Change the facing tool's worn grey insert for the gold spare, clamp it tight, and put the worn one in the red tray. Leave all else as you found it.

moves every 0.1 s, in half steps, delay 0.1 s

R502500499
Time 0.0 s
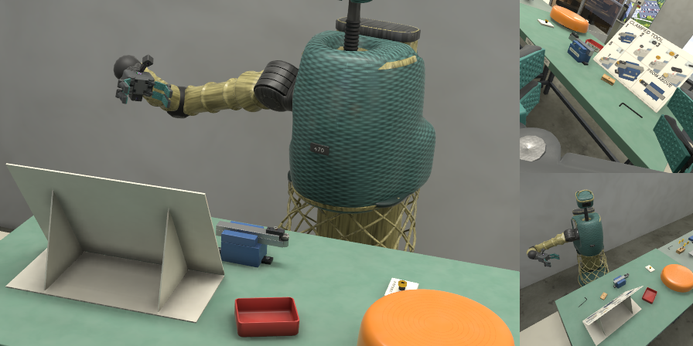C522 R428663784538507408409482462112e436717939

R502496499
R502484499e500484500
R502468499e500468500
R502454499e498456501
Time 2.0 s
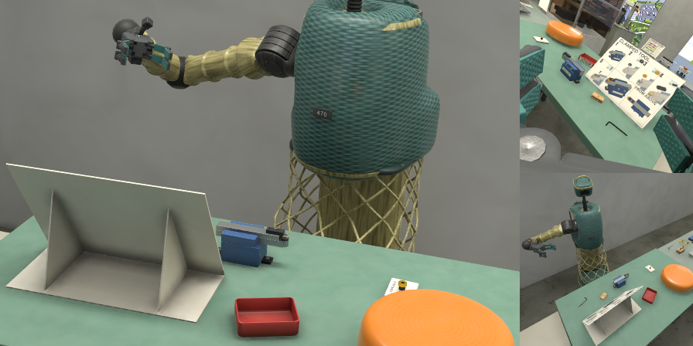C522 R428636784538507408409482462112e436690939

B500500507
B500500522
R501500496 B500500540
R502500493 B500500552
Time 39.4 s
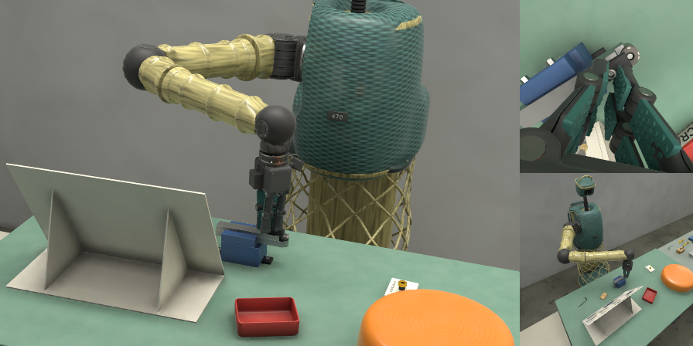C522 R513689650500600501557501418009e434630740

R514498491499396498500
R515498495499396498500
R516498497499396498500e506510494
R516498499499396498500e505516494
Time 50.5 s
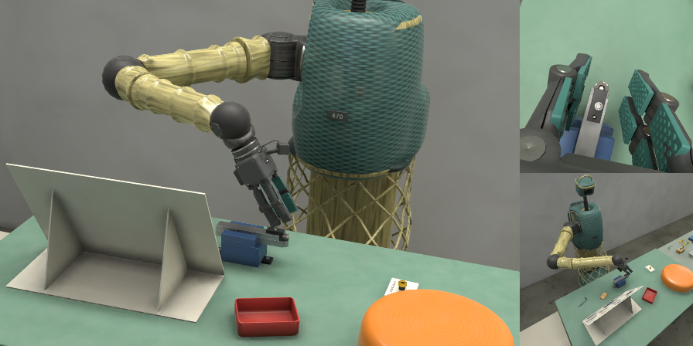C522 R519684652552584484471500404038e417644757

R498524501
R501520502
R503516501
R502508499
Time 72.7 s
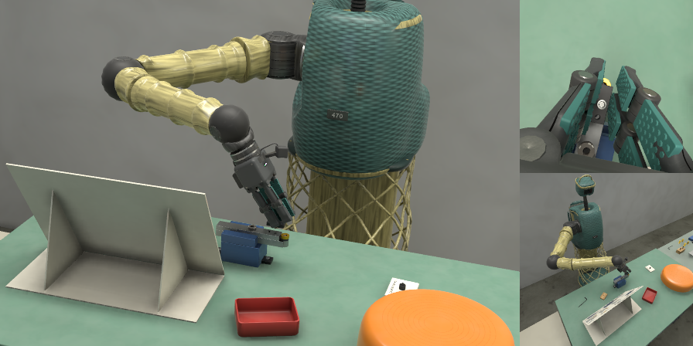C522 R518685652552584484471500404015e417643757

R500504500
R500504500
R500506500
hold
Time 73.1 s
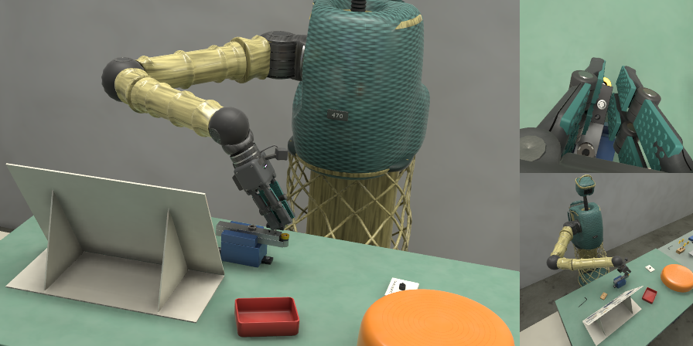C522 R518686652552584484471500404015e417643757

hold
hold
R503502501
R502504499
R502506499
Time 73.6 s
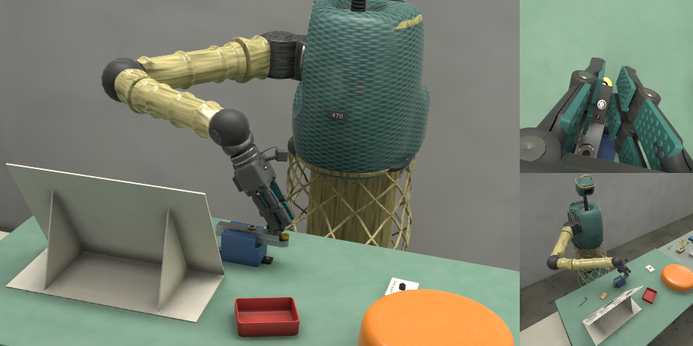C522 R518687652552584484471500404015e417644757

R500504500
R501504502
R498504501
R500506500
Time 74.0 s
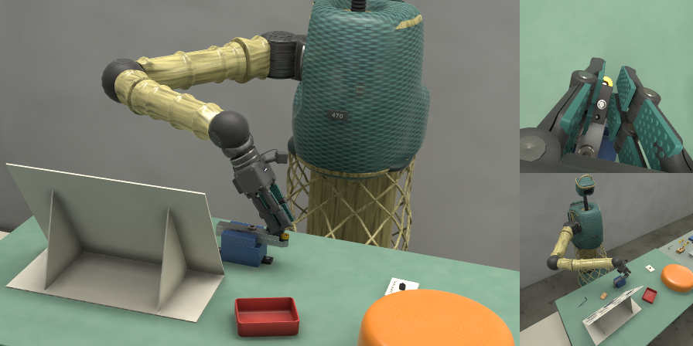C522 R518688652552584484471500404015e417644757

R500506500
R500504500
R500502500
hold
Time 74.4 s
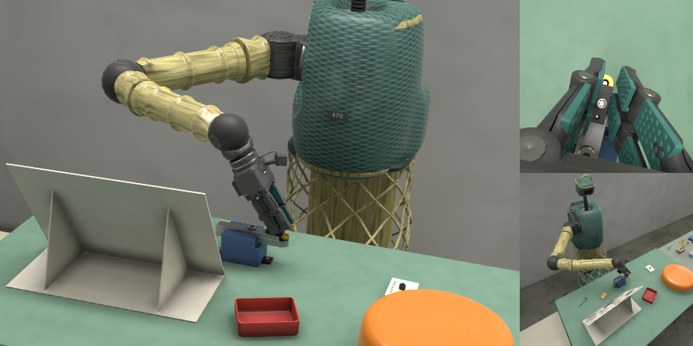C522 R518689652552584484471500404015e417644757

hold
R502500499500500500512
hold
hold
hold
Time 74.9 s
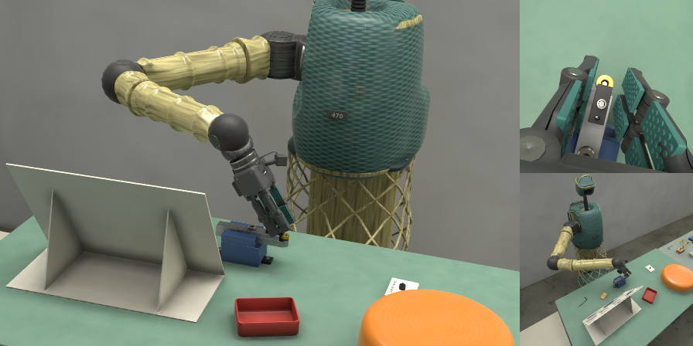C522 R518689652552584484471500404028e417645757

R501488502
R501470502
R501462504494486506500
R500472508480460517500
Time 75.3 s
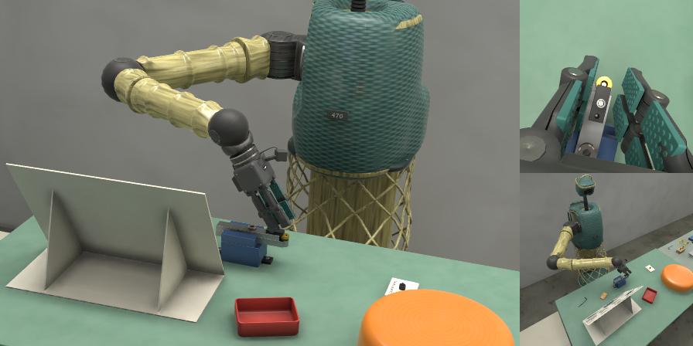C522 R518684652551584485475498403028e417642757

R499488511472440525500e509492489
R495496510469432529500
R494498506472428530497
R493500504474424529500
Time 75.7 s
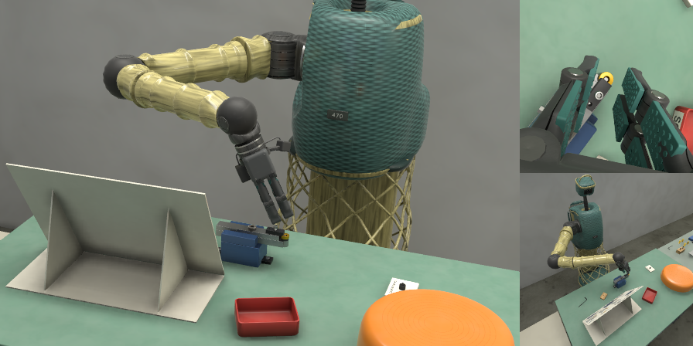C522 R517683654541591488525476406028e419640755

R494502500478422530500
R492506496480422529500
R496506493481422527500e522492476
R497506490485422526500e525496473
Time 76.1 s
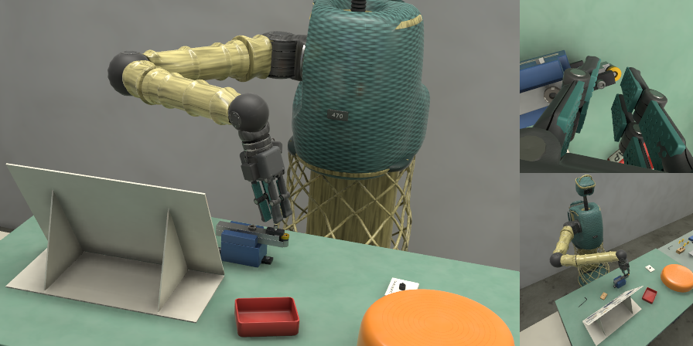C522 R515684654527596492576474441025e423637750

R498506488489420524500
R502502487491420524500
R507502487493418525497
R511504488497418524500
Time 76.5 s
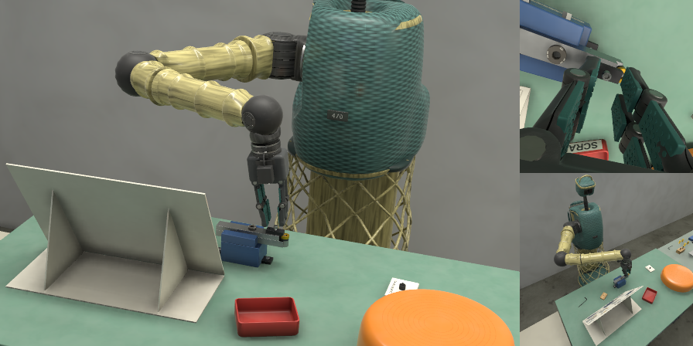C522 R516685651512599497599488497024e430634744

R511504488500426519500
R510504493501438516500e531492473
R509506495502458512500e522498483
R506514498500480506500e512504490
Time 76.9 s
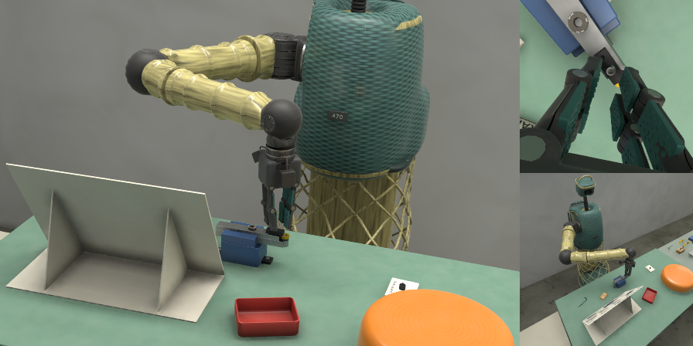C522 R518686649501600500591499542022e436632738

R502518499501494502500
R501522502500498500500
R501518502
hold
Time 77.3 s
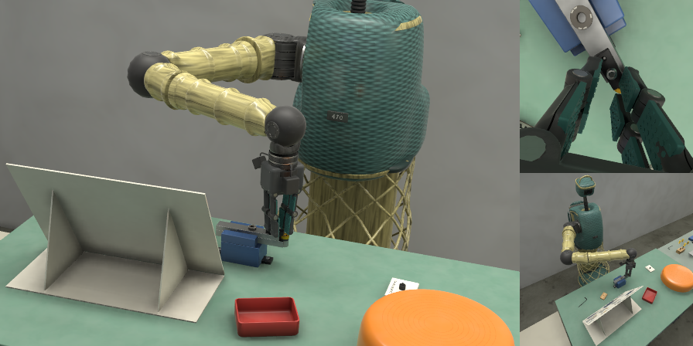C522 R518690649500600500589500545022e437633738

R500504500500500500497
R500504500500500500496
R500504500500500500490
R499504498
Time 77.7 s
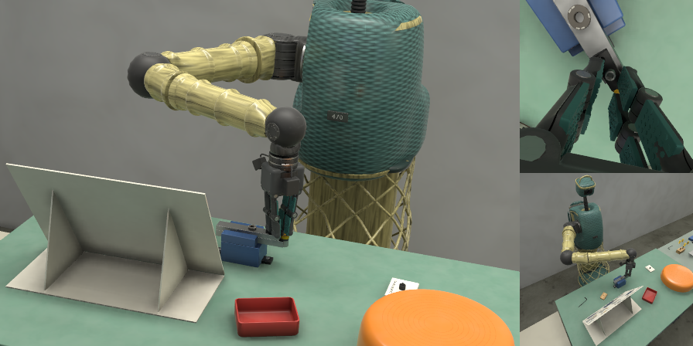C522 R518690649500600500589500545011e437634738

R499502498500502500509
hold
hold
hold
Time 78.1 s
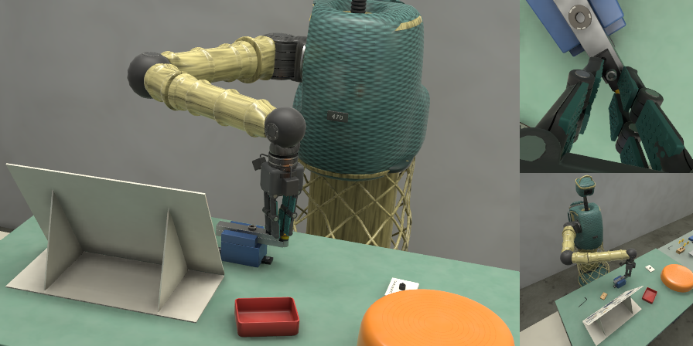C522 R518690649500600500590500544020e437634738

R502498499
R502494499500500500490
R503494501500500500480
hold
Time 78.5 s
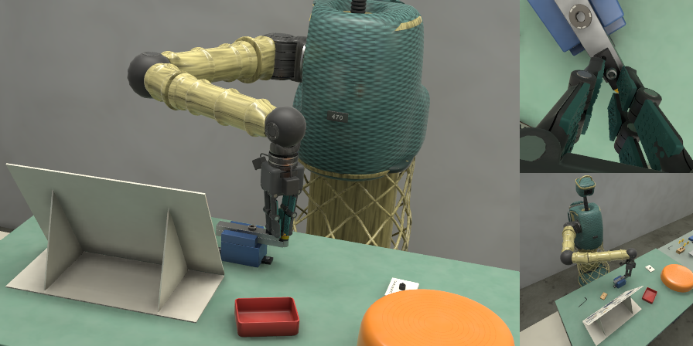C522 R518689649500600500590500544009e437633738

hold
R500498500500506500500
R496498499500542500500
R491498499500582500500e495500504
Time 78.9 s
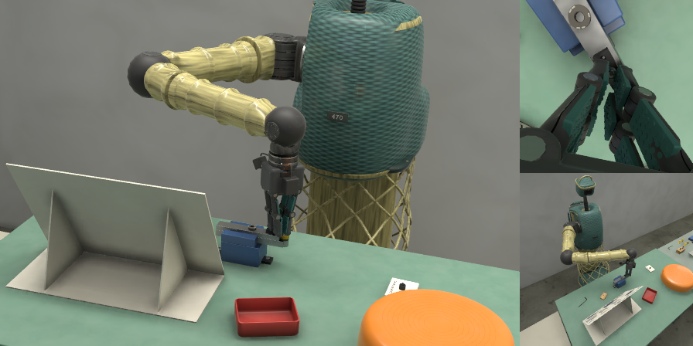C522 R518689649500600500594500533008e437633738

R487498500500600500500
R488498502501602502500
R489498505501604502500
R490498507501604502500e494494506
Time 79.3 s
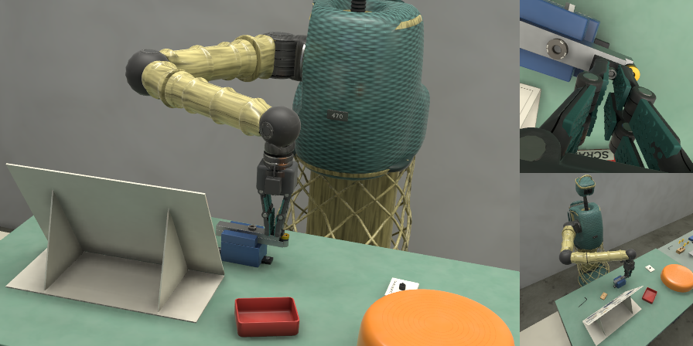C522 R515689649500600500591500459008e435631739

R492498509501602502500e492494509
R493498511501602502500e492492509
R495498512500604500500e490492509
R498500513500602500500e494492506
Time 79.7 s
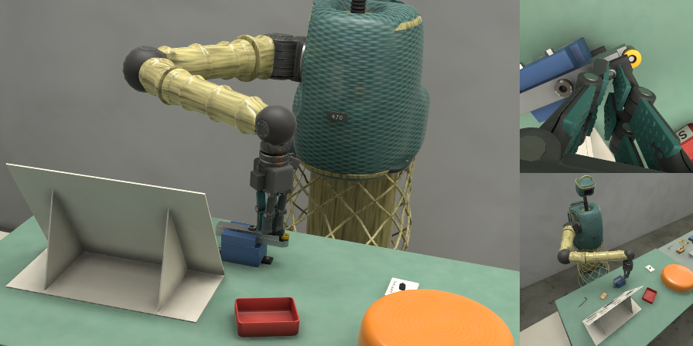C522 R513689651500600500537500407008e433630741

R500500515500600500500e494494506
R502500514500598500500e495490506
R506500513500598500500e495492506
R508500512501600502500e499494503
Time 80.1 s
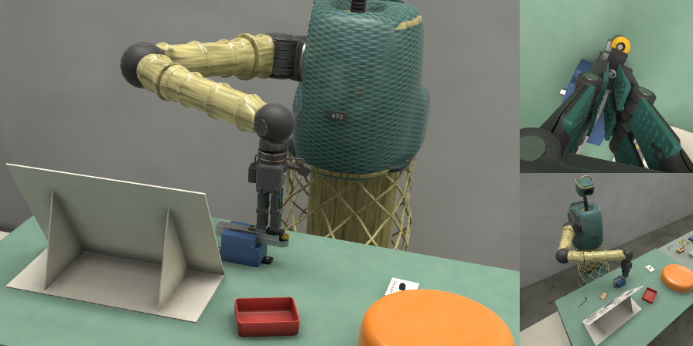C522 R513689654500600500464500407008e432628743

R509500510500598500500
R511500509500598500500
R513500507500600500500
R514500504500600500500e504490499
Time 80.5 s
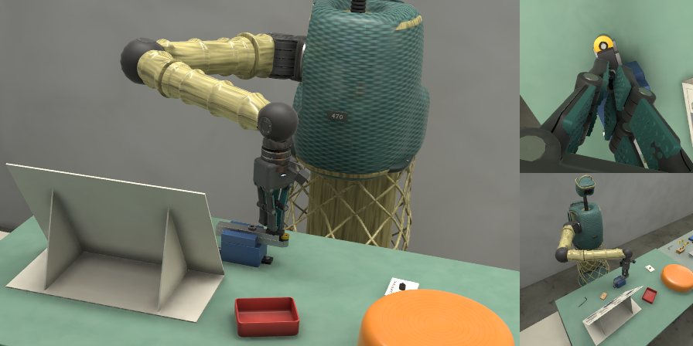C522 R515689656500600500410500455008e432625743

R515500502500598500500e505496496
R515500500500600500500
R514500498498604501500
R513500494498604501500
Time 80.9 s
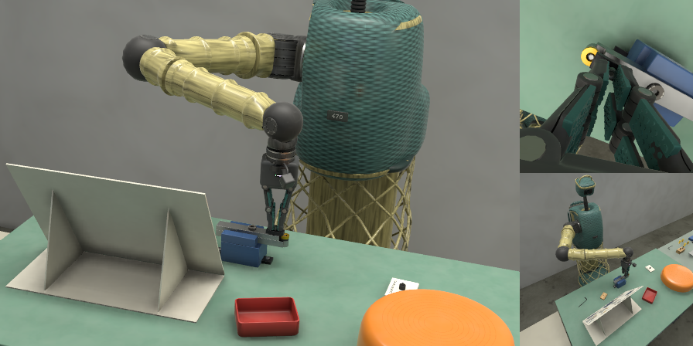C522 R518689656500600500404500528008e434623742

R512500492498602501500e512488492
R512500490498604501500e510494493
R509500489498604501500
R507500487500604500500
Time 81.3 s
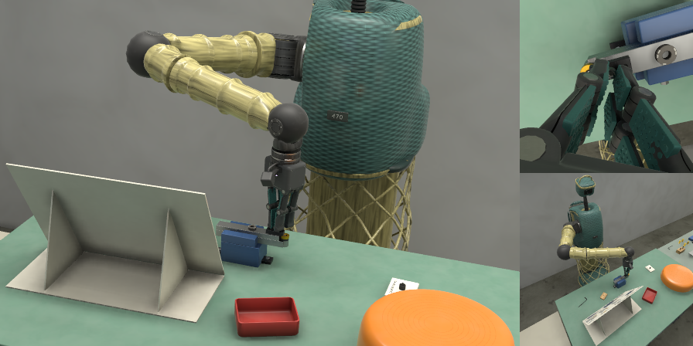C522 R520689654500600500451500587008e436620740

R504500486498606501500
R500500485498606501500e511486495
R498500486498602501500e506490498
R496500489498590501500e506488498
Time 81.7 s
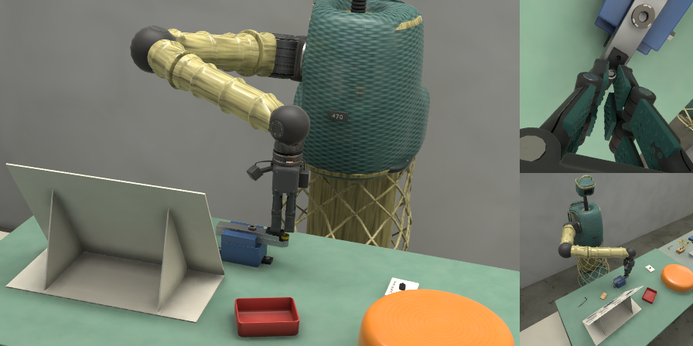C522 R520689651500600500526500597008e439617739

R496500493498564501500e504492499
R497500497498534501510
R497500499501514502508
R500500500501504502500
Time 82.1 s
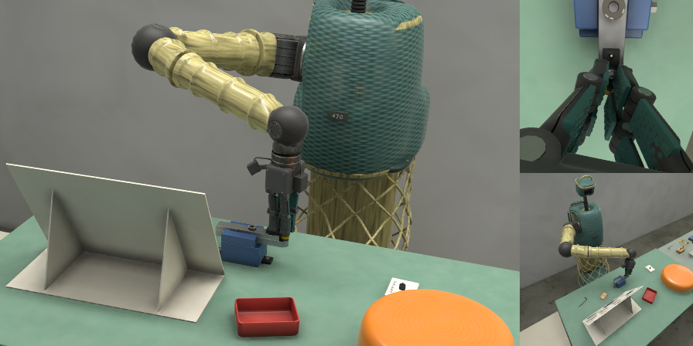C522 R519689650500600500555500583016e439616739

hold
hold
hold
R502498506500456500500
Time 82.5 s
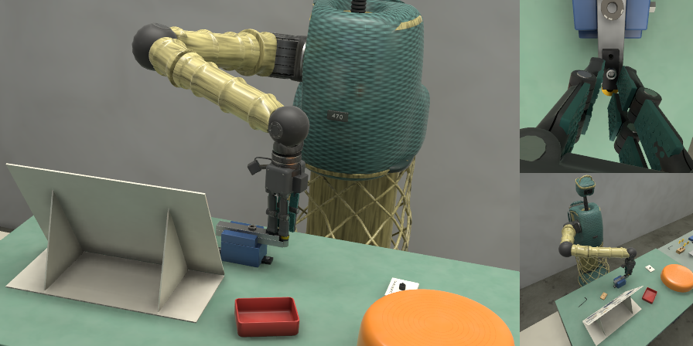C522 R520689650500600500555500583017e440616739

R505496511500414500500
R504498513500396500500
R502498514502394499500e487518506
R498498513502394499500e485522507
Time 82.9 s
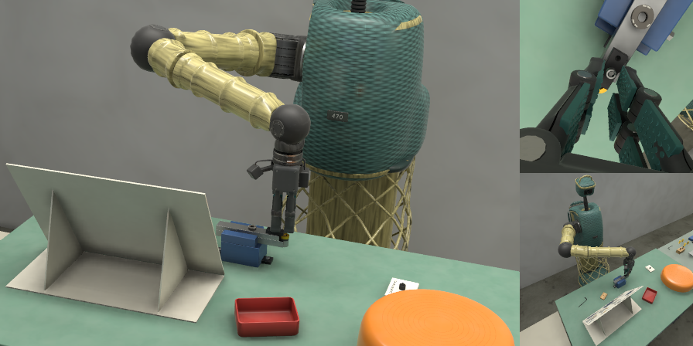C522 R520689653500600500488500599017e438618739

R495500512502396499500e487518506
R493500513500396500500e484518509
R493500511500396500500
R490500507502394499500
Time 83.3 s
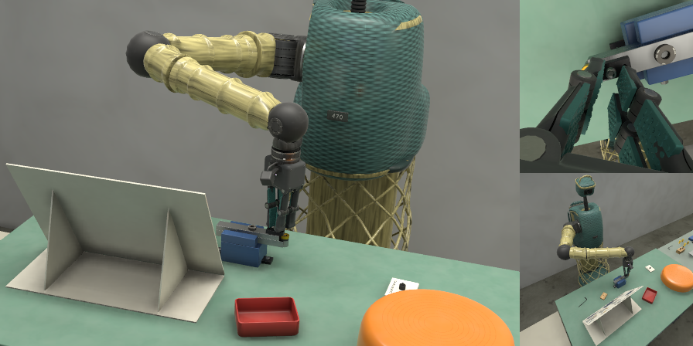C522 R519689655500600499422500562017e435622741

R489500505502396499500
R489500504502400499500
R488500502500402500500e489520505
R487500500500400500500
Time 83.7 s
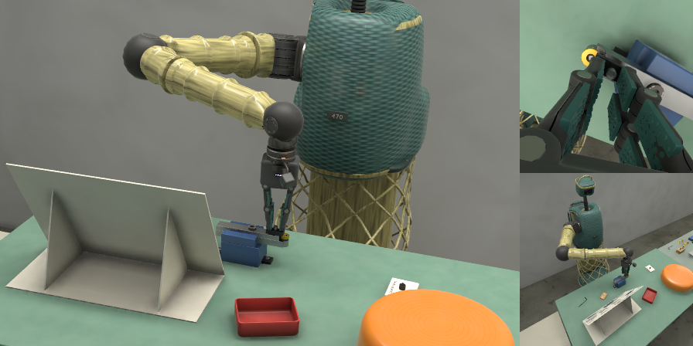C522 R516689656500600500400500492017e433624742

R488500495502398499500
R489498493502398499500
R491500492500400500500
R493500490500400500500e499514498
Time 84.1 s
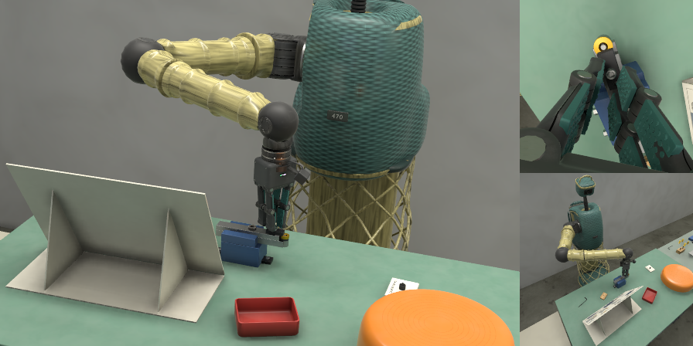C522 R514689655500600500433500426017e432626743

R495500489500400500500e501520496
R496500489502400499500
R498500488502400499500
R503498489500400500500
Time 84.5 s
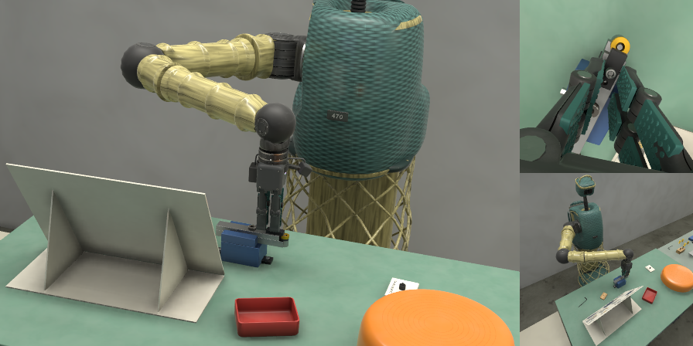C522 R513689652500600500501500400017e432629742

R505498488500398500500e508512491
R507500487500400500500
R509502489500398500500
R510498491500398500500
